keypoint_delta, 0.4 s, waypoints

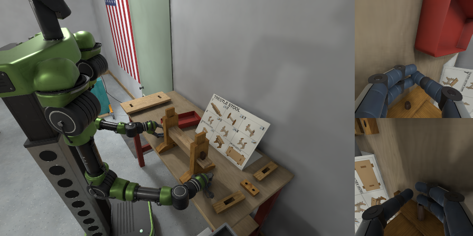R 145 801 573, 48 68 55, -58 72 -39, 3, tips 0 -9 146, 12 10 147, -12 11 147. L -108 801 961, 69 68 26, 60 -73 33, 0, tips 0 4 144, 12 -4 146, -12 -4 146. Base. Camera 833, -1 57 82, 100 2 0

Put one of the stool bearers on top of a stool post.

R494500510497503498502496502t500511496i500491498m500491498 L500500500t500500499i500501500m500502499 B500500500
